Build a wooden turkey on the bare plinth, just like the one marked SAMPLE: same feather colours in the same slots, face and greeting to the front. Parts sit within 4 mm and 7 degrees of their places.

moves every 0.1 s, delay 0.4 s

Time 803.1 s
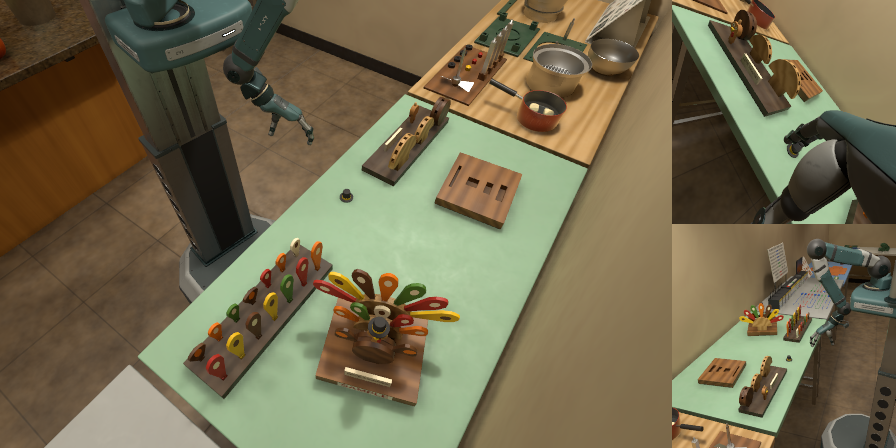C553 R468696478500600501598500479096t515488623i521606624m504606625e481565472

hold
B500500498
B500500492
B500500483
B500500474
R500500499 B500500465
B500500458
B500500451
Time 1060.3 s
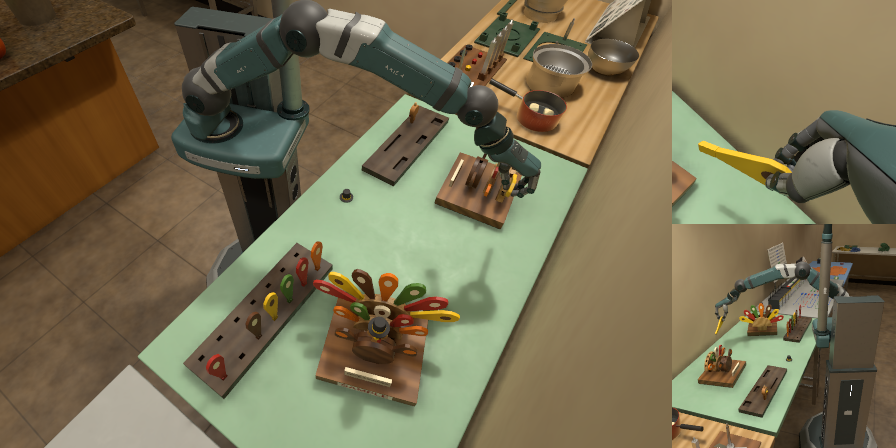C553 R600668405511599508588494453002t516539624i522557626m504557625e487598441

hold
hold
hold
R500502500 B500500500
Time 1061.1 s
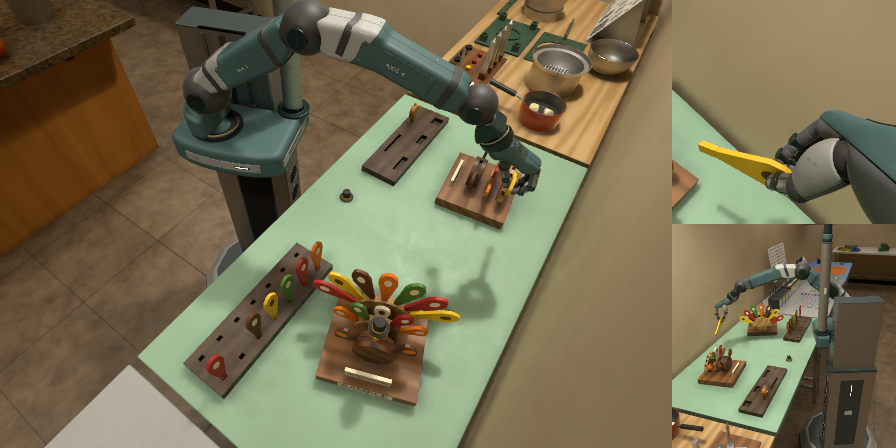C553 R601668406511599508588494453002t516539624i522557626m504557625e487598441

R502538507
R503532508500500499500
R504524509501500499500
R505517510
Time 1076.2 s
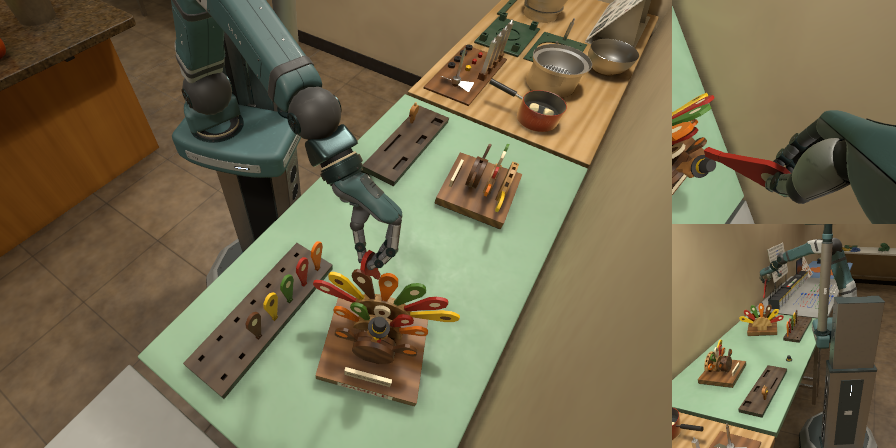C553 R520636340490588454593492463002t515538625i521556625m504554626e443570438

R548501530506496498500
R547504531505496498500
R546506532505496498500
R544508533505496498500
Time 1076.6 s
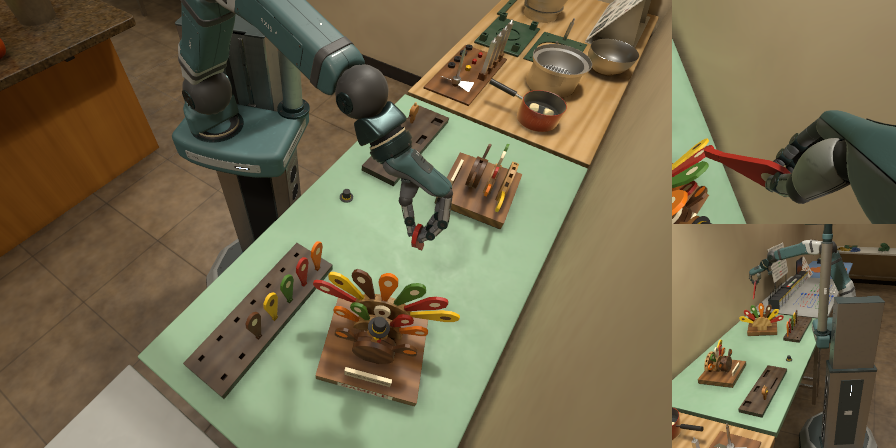C553 R540634351495592461595491468002t515538625i521556625m504554626e451573437

R543512534505497499500
R542514534505497499500
R541517535505497499500
R539519535505497499500
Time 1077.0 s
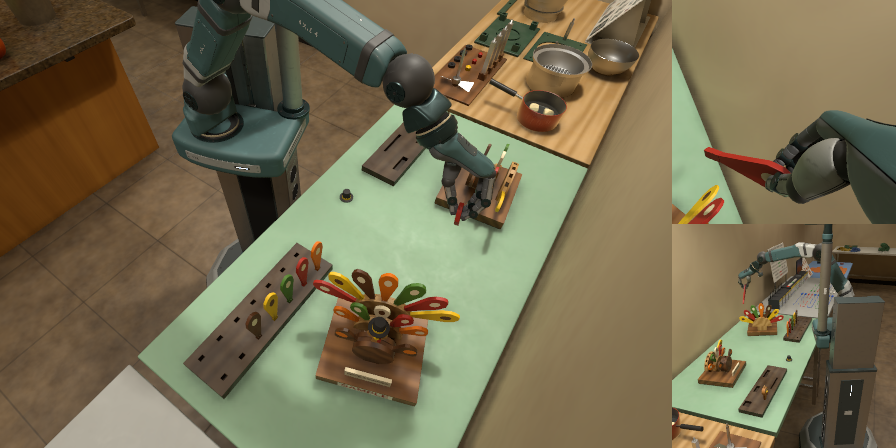C553 R560636364500595468596492473002t515538625i521556625m504554626e460577437

R538521536505497499500
R536523535504497499500
R535525536504497500500
R534526536504497500500
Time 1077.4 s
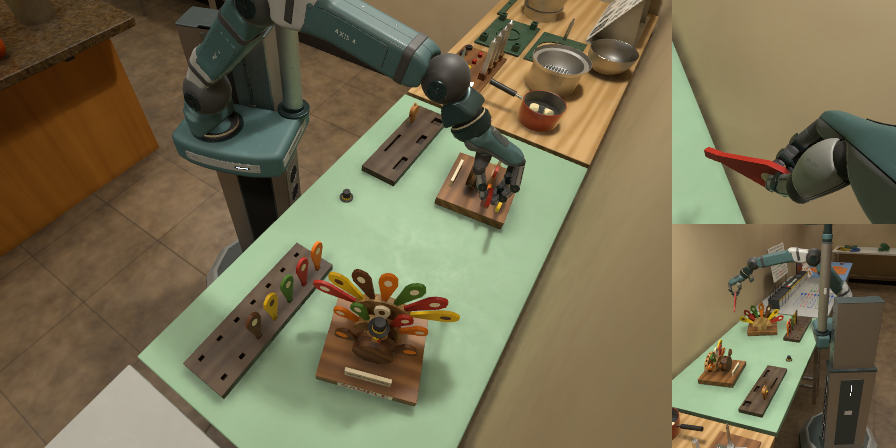C553 R577644379501597476597493477002t515538625i521556625m504554626e471584437

R533528535504497500500
R531528534504498500500
R528527532503498500500
R523524528502498499500
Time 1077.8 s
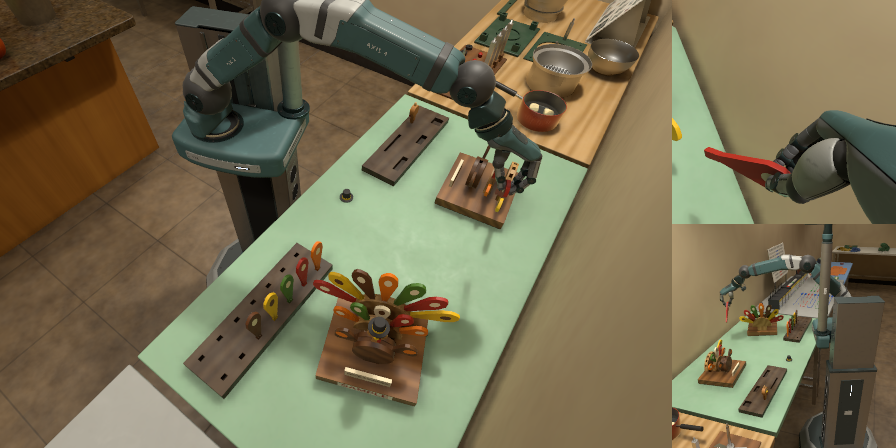C553 R592654394502598482598495481002t515538625i521556625m504554626e481592439

R513515517501499499500
hold
hold
R500499501500500500500
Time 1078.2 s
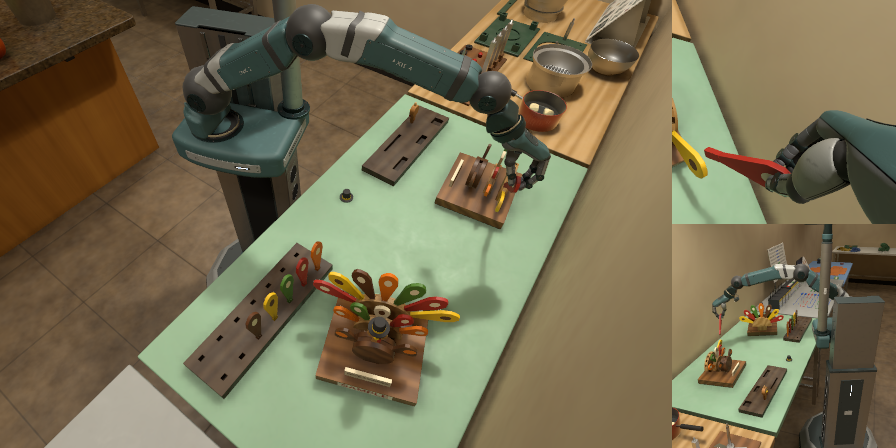C553 R604666407502599487599496484002t515538625i521556625m504554626e490602442

hold
hold
B499500499
B491500490
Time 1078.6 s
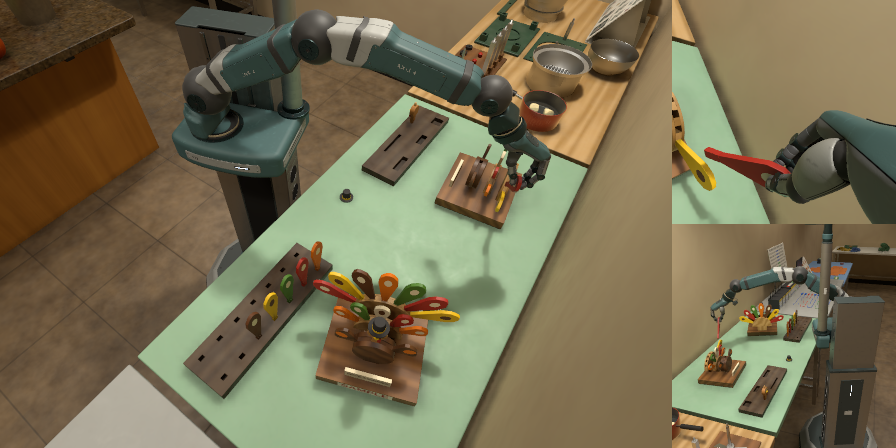C553 R605667409503599488599495484002t515538625i521556625m504554626e491603442

B478501473
R500499501 B464501455
R499499501 B455502445
R499500500 B453503441
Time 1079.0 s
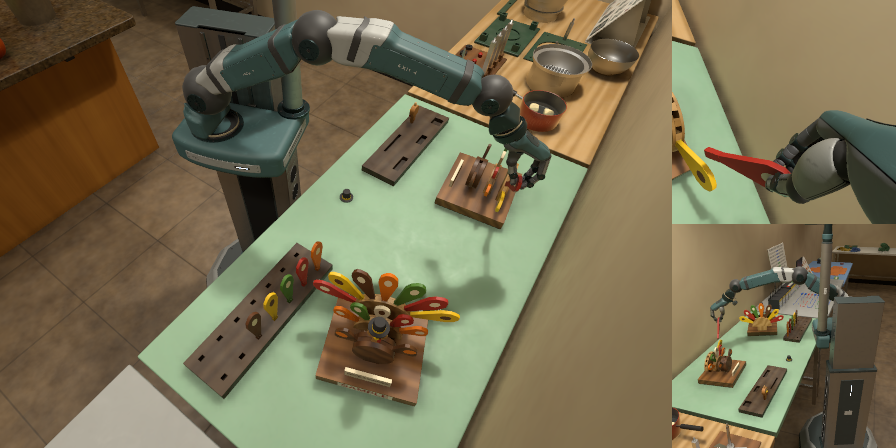C553 R605667408502599488599496483002t515538625i521556625m504554626e491603443

B457502446
B468501462
R500500500 B482501478
R500500500 B489500492
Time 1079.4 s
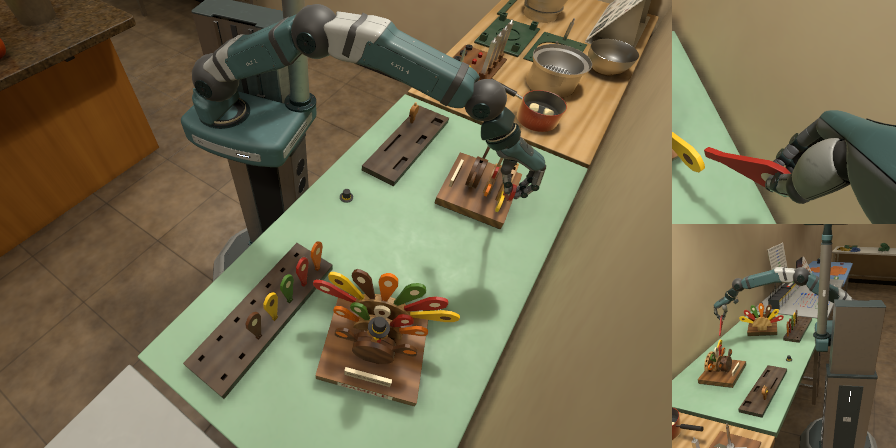C553 R598667398500599487595496468002t515538625i521556625m504554626e491603450

B482500500
B467500500
R503499505 B455500498
B451500498
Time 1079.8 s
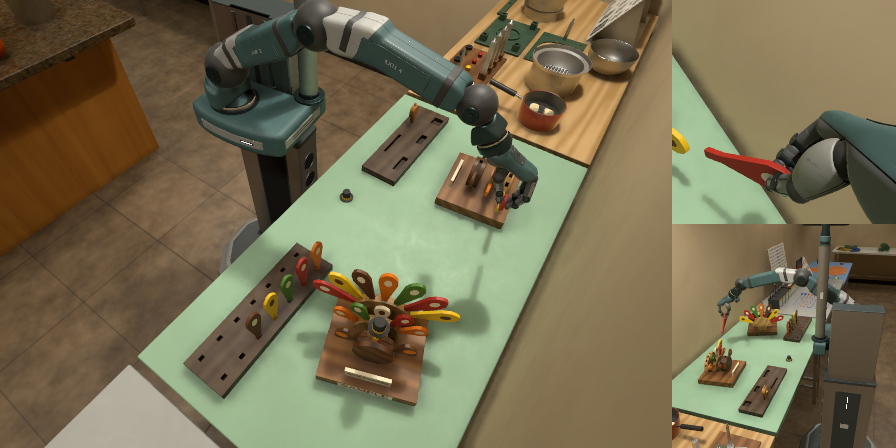C553 R594667394499599487592496461002t515538625i521556625m504554626e492603454

B454500498
B465500498
B482500499
hold
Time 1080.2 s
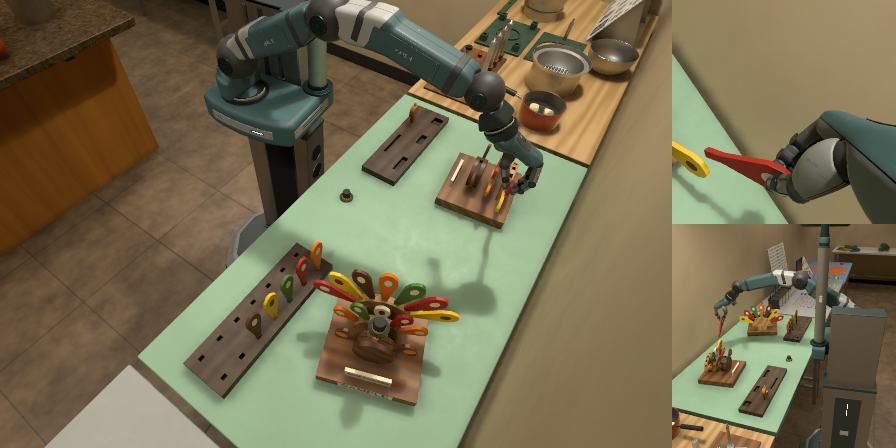C553 R603667409499599487592496461002t515538625i521556625m504554626e500603469

hold
hold
hold
hold
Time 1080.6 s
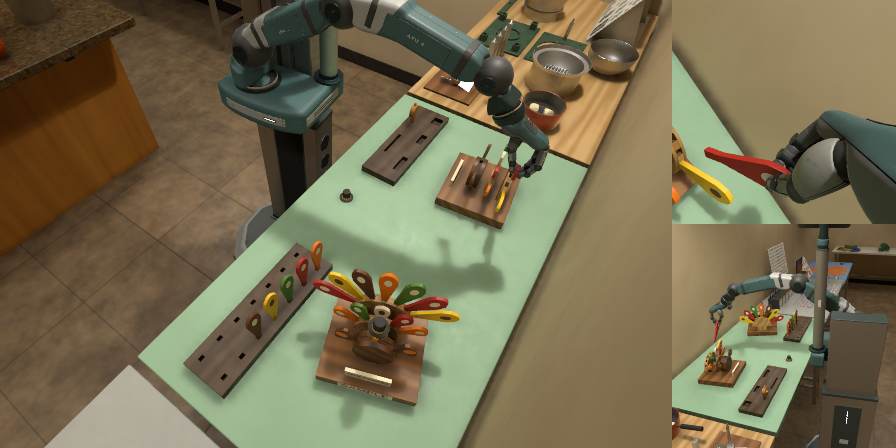C553 R607667417499599487592496461002t515538625i521556625m504554626e504603477

hold
hold
hold
hold
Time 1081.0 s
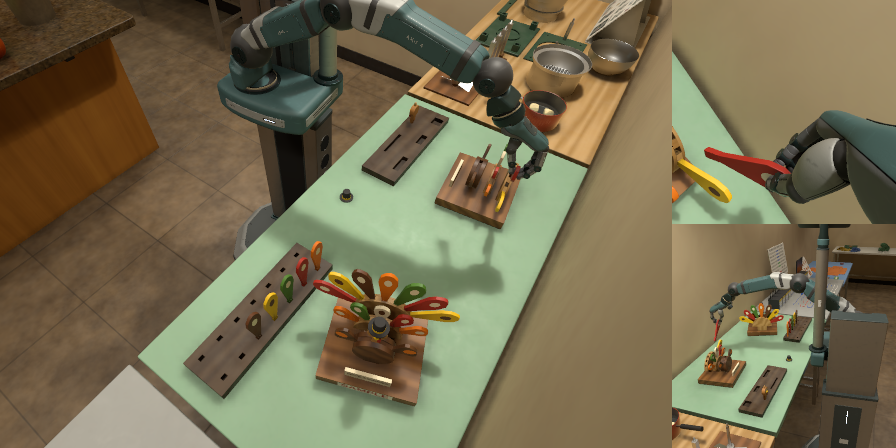C553 R607667416499599487592496461002t515538625i521556625m504554626e504603477

R501510503
R503521506501500501500
R505524508501499501500
R505522508
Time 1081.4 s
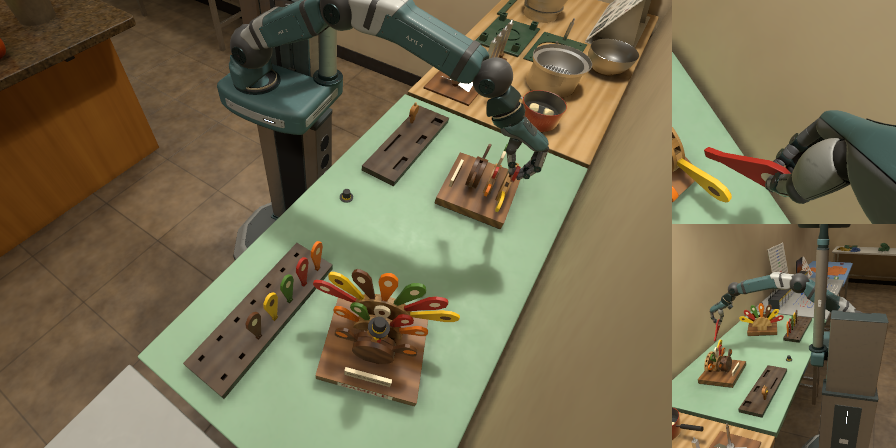C553 R607667416499599487592496461002t515538625i521556625m504554626e504603477

R504518508501500500500
R503513508501500500500
R502507505
hold
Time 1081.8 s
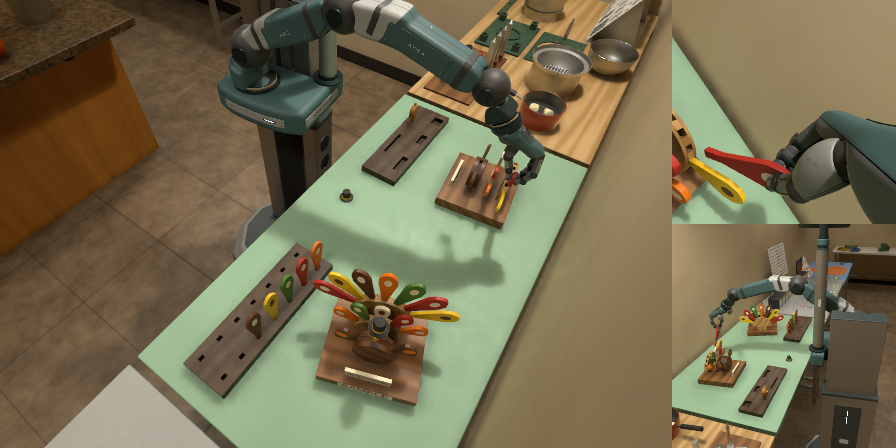C553 R608676419499599488592497462002t515538625i521556625m504554626e506606477

R500500501
hold
hold
R501500501
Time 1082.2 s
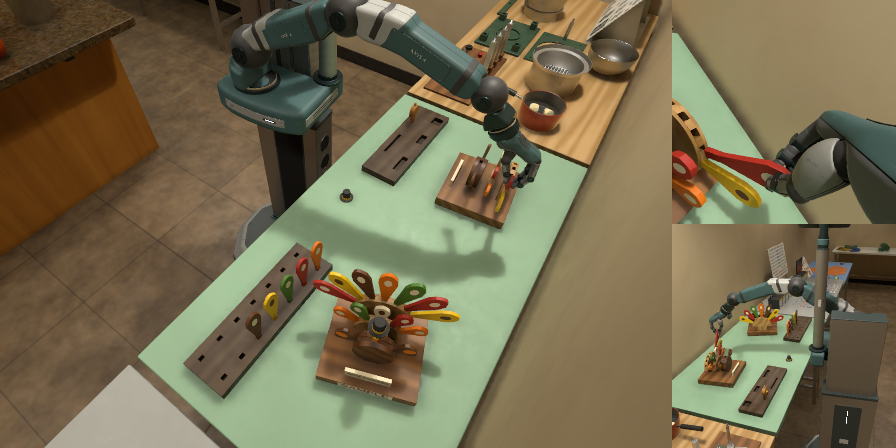C553 R609680421499599489592497462002t515538625i521556625m504554626e507608477

hold
R501501502
R501502502500500500500
R501503502
R501502502
R501502503
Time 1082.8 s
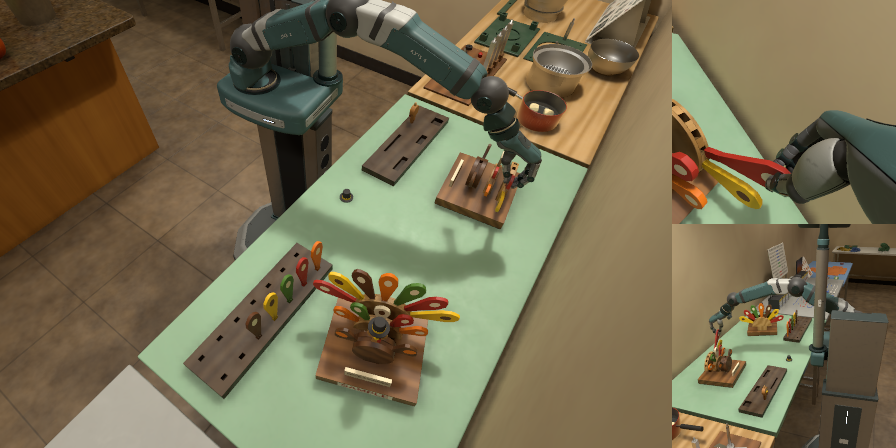C553 R610680421499599490592497462002t515538625i521556625m504554626e508608478

R501503503
R501504503500500500500
R501504503
R501503503500500499500
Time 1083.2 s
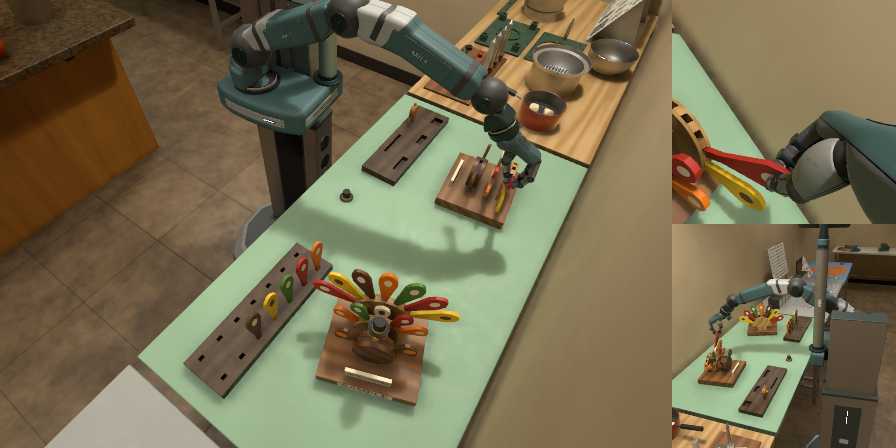C553 R610681422499599490592497462002t515538625i521556625m504554626e508608478

R501503503
R501503503
R501504503500499500500
R502504504
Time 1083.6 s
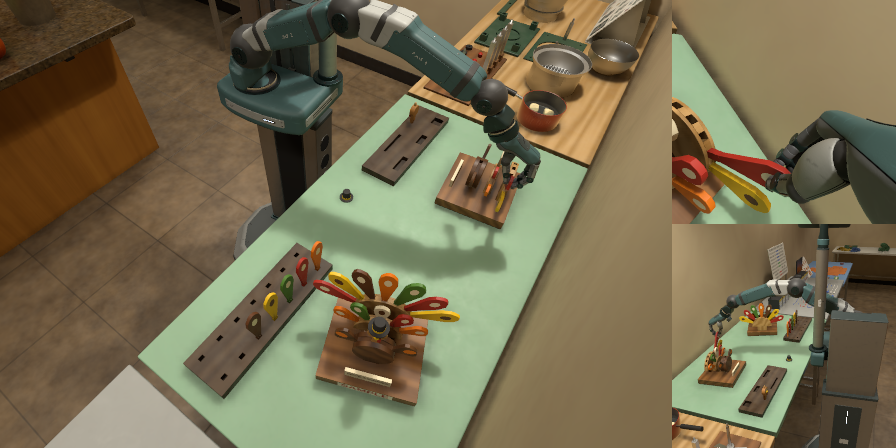C553 R611683424499600490593497462002t515538625i521556625m504554626e508609478

R502503504
R501503503
R501503503
R501502502
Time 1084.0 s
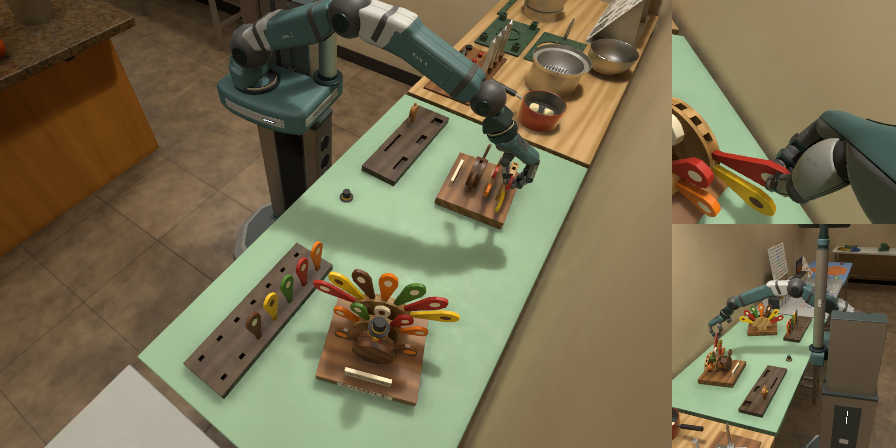C553 R611685425500599490593496463002t515538625i521556625m504554626e509609479

hold
hold
Rt502515495i499491496m500494497
Rt501505499i500497499m500498499
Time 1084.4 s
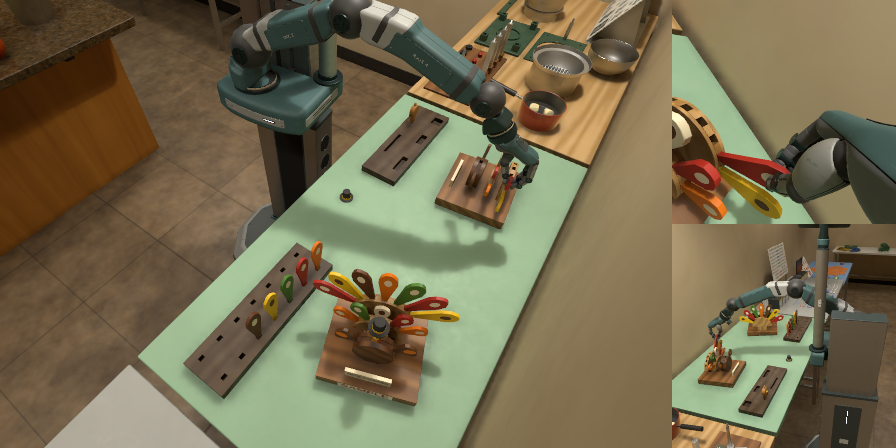C553 R612686426500600490593496463002t515538625i521556625m504554626e509609479

Rt500499500i500501500m500501500
Rt500497500i500503500m500503500
Rt500495500i500505500m500505500
Rt500490499i500511500m500512499
Rt500493499i501507500m500509499
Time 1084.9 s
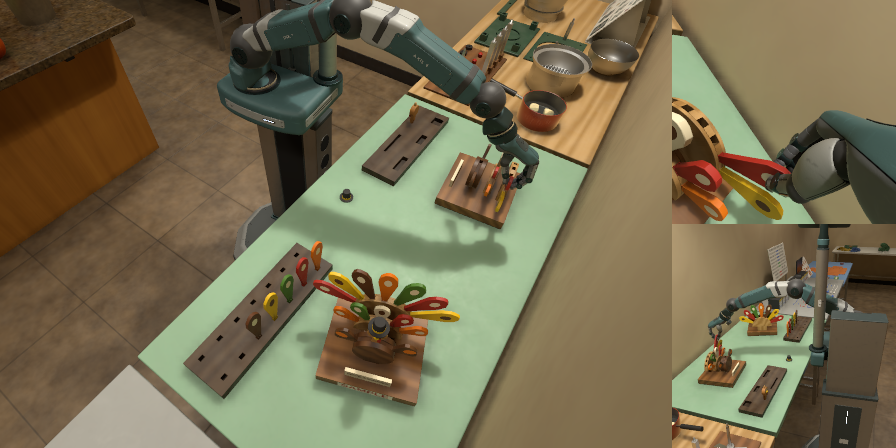C553 R612686426500600490593496463004t515537625i520556625m504555626e509609479

hold
hold
hold
R499497500
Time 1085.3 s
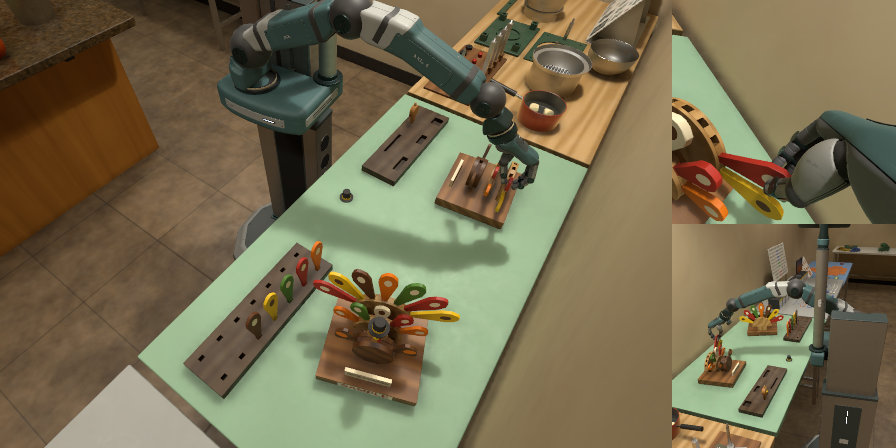C553 R612686426500600490593496463019t515530625i521564625m504563626e509610479

R499484501
R498468501
R492457498
R483457493499500500500
R470468486497501501500m500499500
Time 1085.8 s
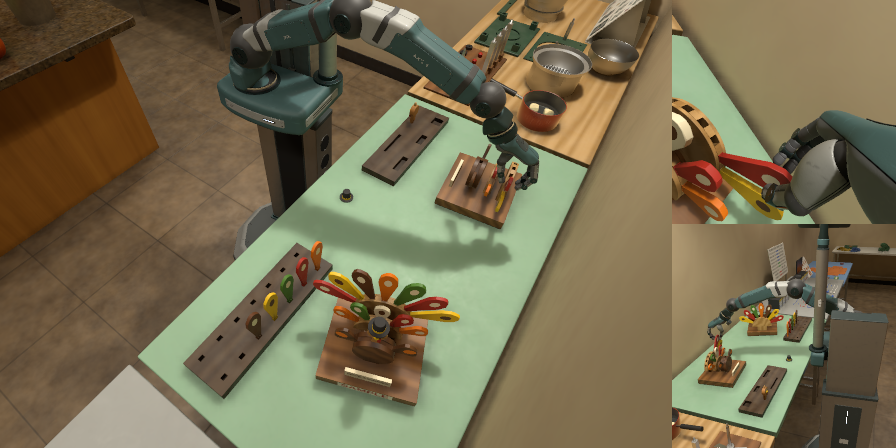C553 R612685426500600490593497463024t515527624i521566625m504566625e509608479

R459482481497501502500
R454493480496501502500
R452501479496501502500
R451507481496502502500
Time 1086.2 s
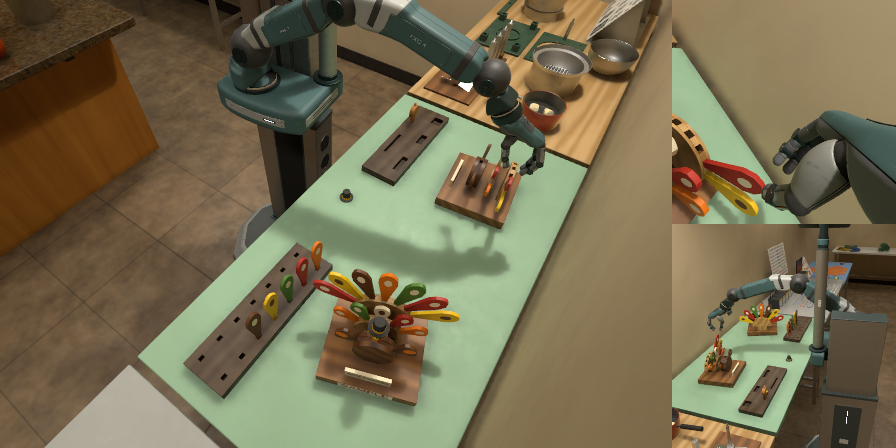C553 R607668424500599488593496463024t515527624i521566625m504566625e502598480

R451510482496501502500
R451511484496501503500
R450513485496501503500
R450514487496502503500
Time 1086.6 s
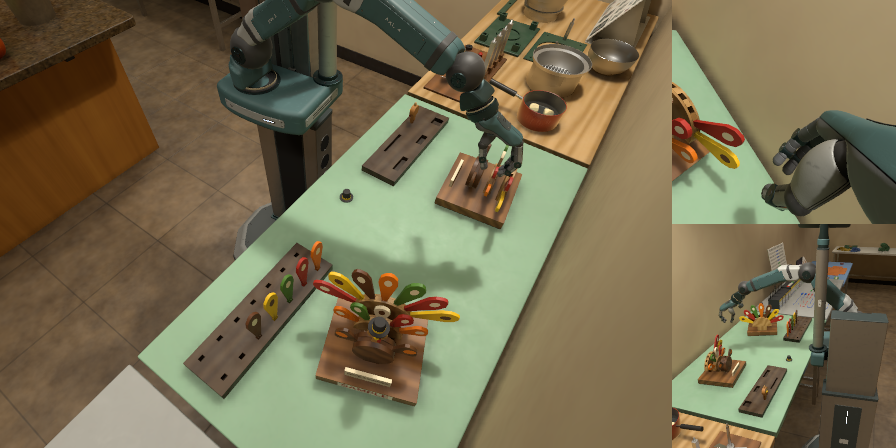C553 R588667416498598483592495461023t515527624i521566625m504566625e490587481

R450515489496502503500
R449515491496501503500
R449516493495501503500
R450517494496501503500
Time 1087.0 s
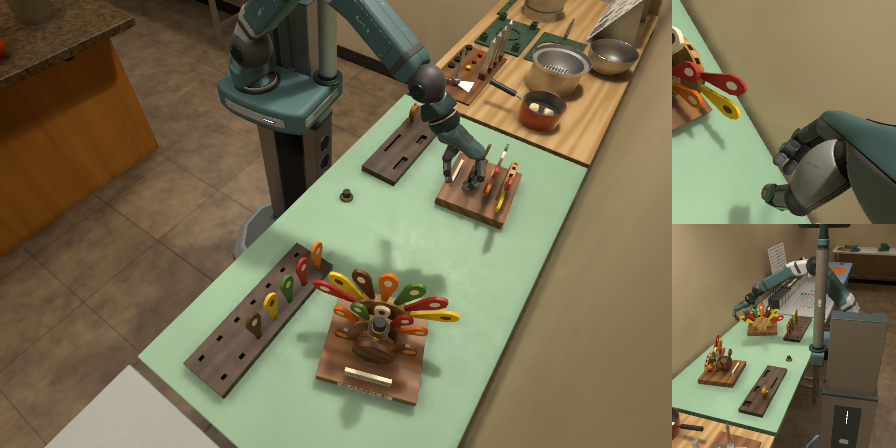C553 R567672409494597476591496460023t515527624i521566625m504565625e481580481

R449518496496502504500
R450517498496502504500
R451517500496501504500
R455516502496501504500
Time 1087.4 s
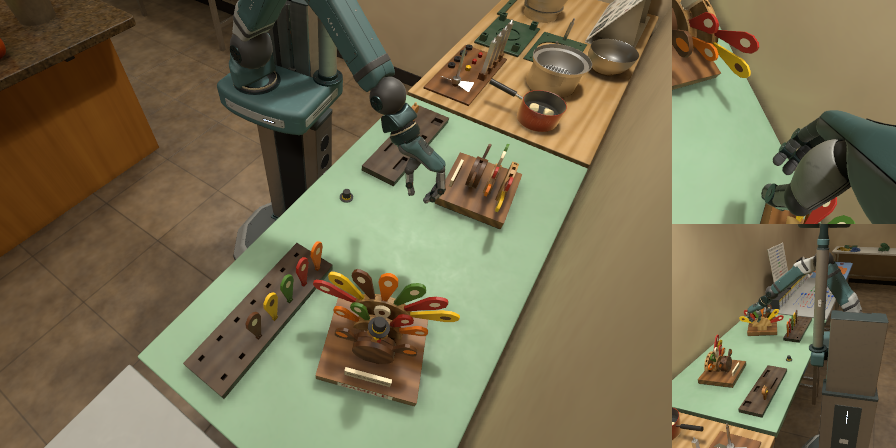C553 R545678406490595470591496458023t515527624i521566625m504565625e473576482

R462514503497501503500
R477508501
R491503499
hold
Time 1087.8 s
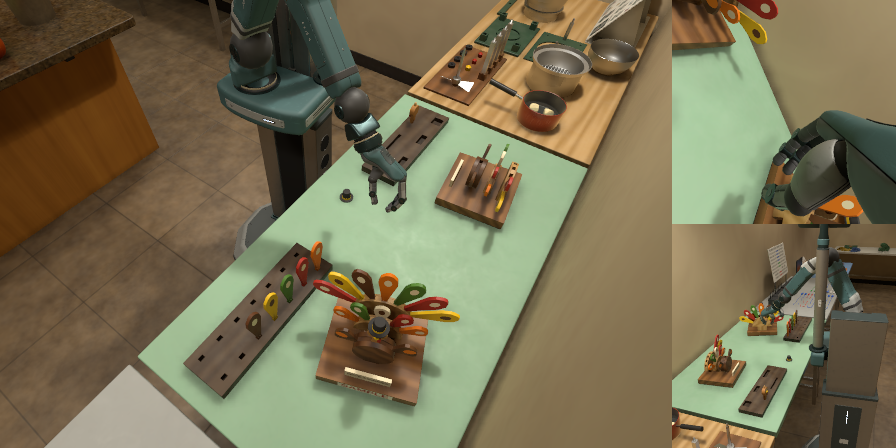C553 R525686406485592464590498457023t515527624i521566625m504565625e467573483

hold
R499500500500500500500
hold
B504500499
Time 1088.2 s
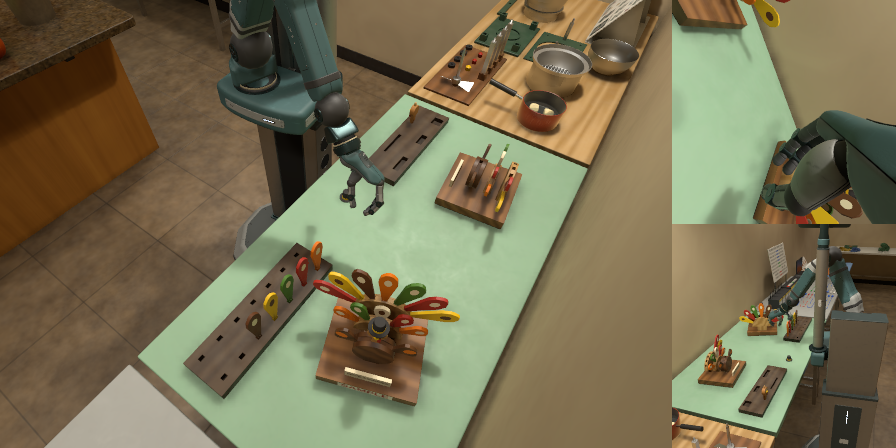C553 R517689406482591463590499456023t515527624i521566625m504565625e465573483

B517500497
B532500494
B542500491
B541500491
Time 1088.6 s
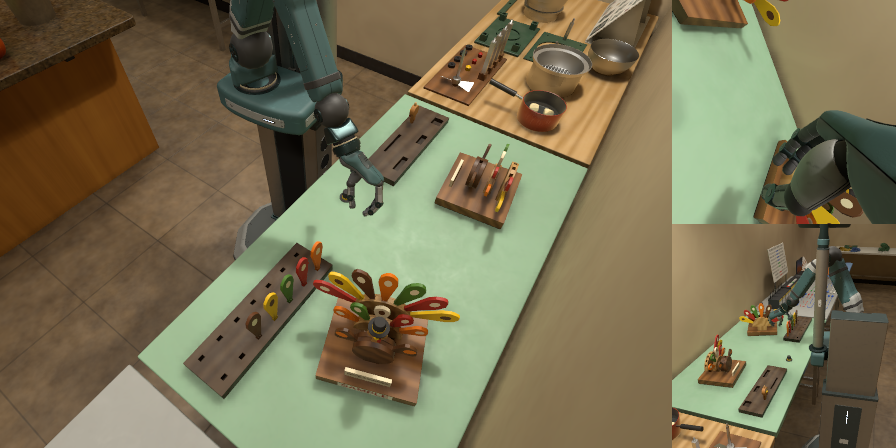C553 R517689406482591463590499456023t515527624i521566625m504565625e465573482

B531500493
B515500496
B512500490
B524499478
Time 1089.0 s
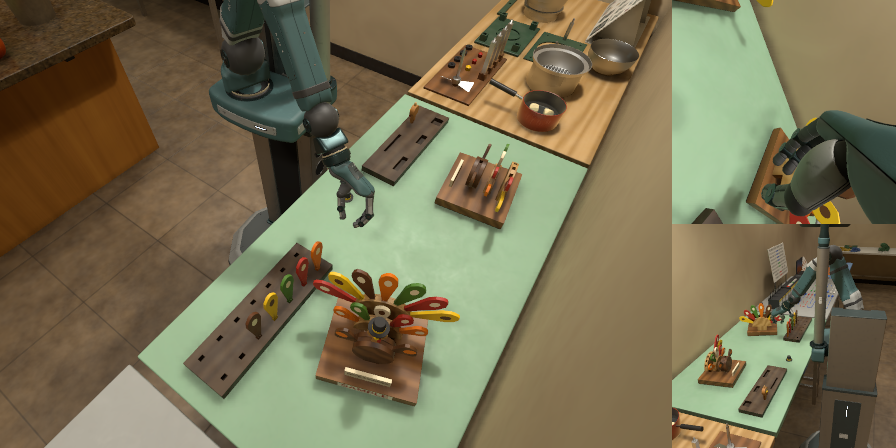C553 R507689392482591463589499454023t515527624i521566625m504565625e456573468

B538499466
R495502494 B543499463
B537499467
B522499478
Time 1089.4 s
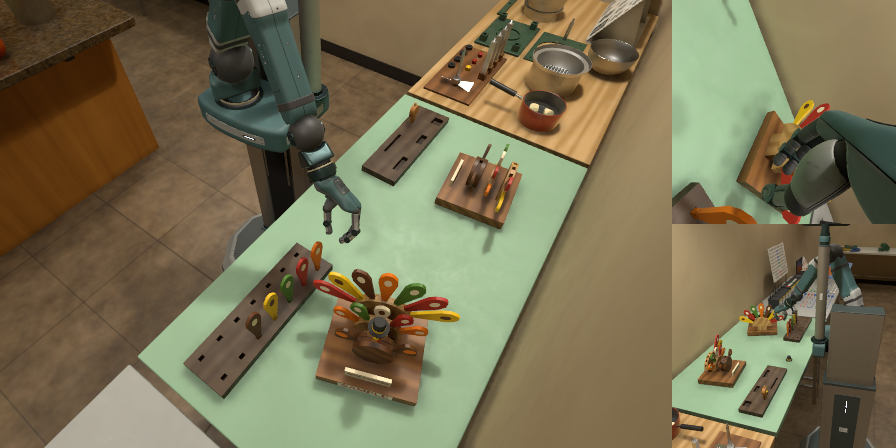C553 R501689385480591463588499452023t515527624i521566625m504565625e450573461

R502498503
R502499502
hold
hold
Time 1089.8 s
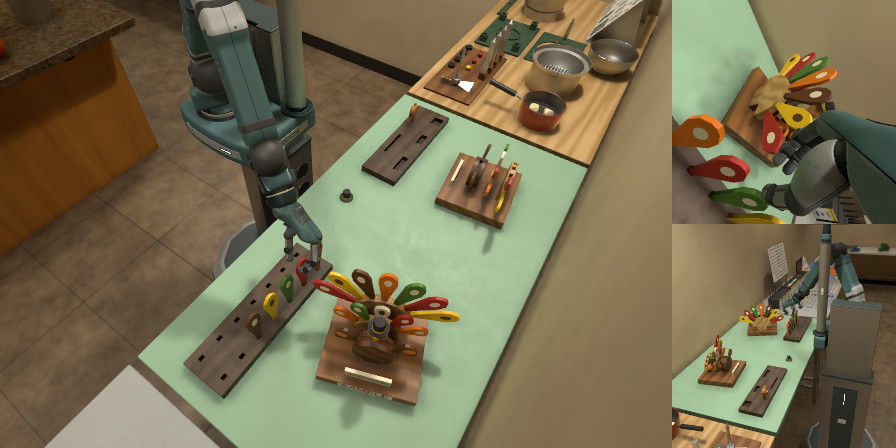C553 R477689364477591466582499443023t515527624i521566625m504565625e437573448

hold
hold
hold
R498514498i500501500m500501500
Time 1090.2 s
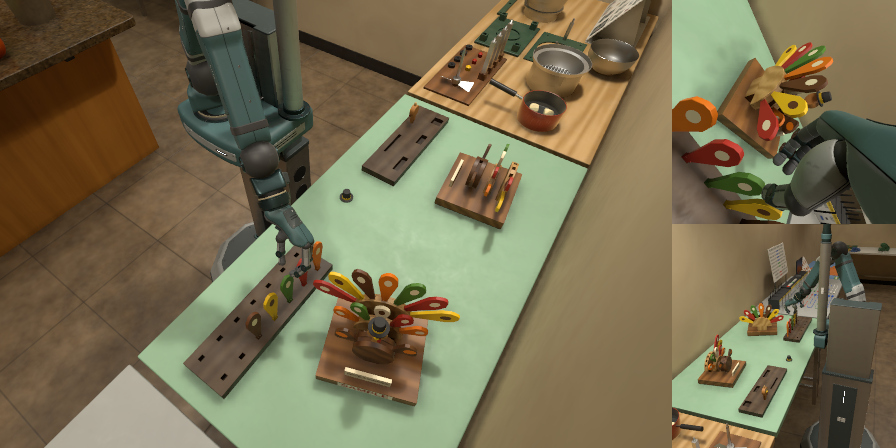C553 R477689364477591466582499443023t515527624i521566625m504565625e437573448

R496527496
R496530496500500501500
R497524497
R498513498
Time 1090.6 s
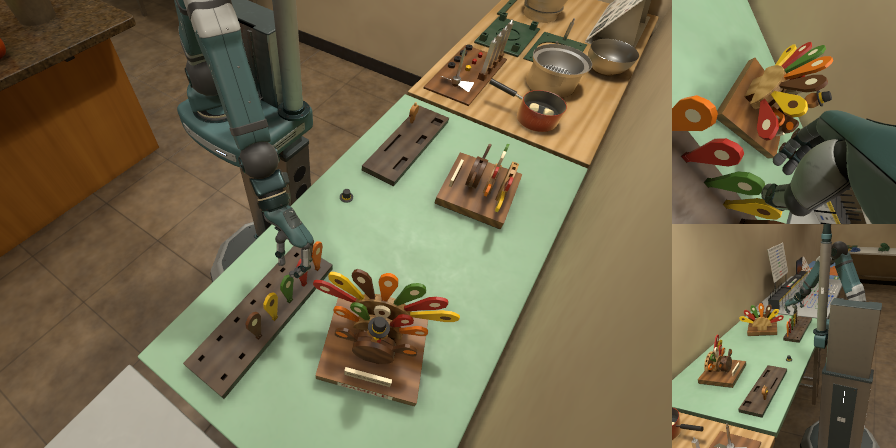C553 R477689364477591466582499443023t515527624i521566625m504565625e438574446

hold
hold
hold
hold
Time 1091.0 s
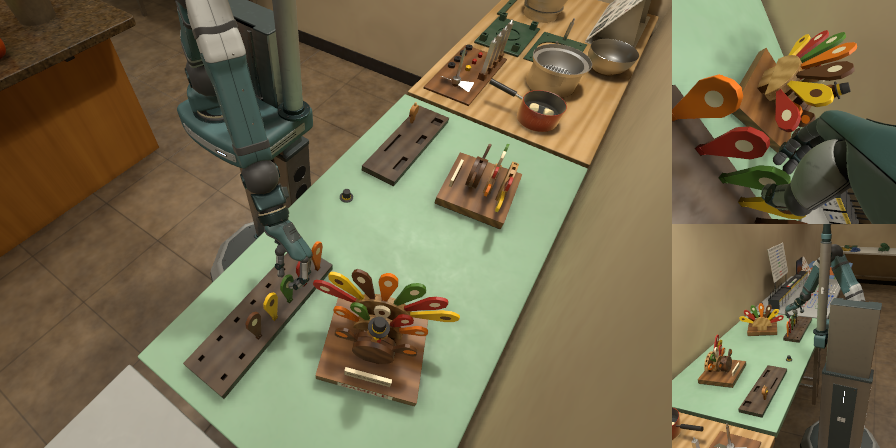C553 R475701363476591466582500442024t515527624i521567625m504566625e441579439

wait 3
Rt500504500i500495500m500495500
hold
R499500500i500495500m500495500
Rt500503500i500495500m500495500
Rt500503500i500495500m500495500
Rt500503500i500495500m500495500
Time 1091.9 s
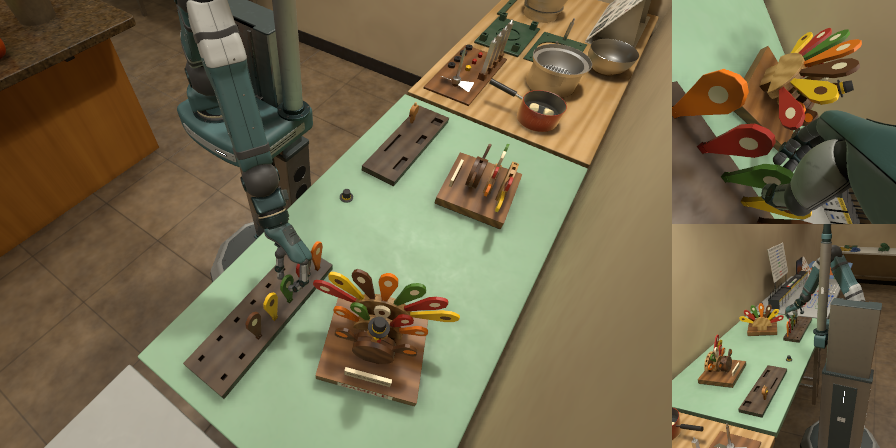C553 R475701363476591466582500442020t515529624i521564625m504564625e441579439

Rt500503500i500495500m500495500
Rt500503500i500495500m500495500
Rt500501501i500494500m500495500
Rt500503499i499497499m500499499
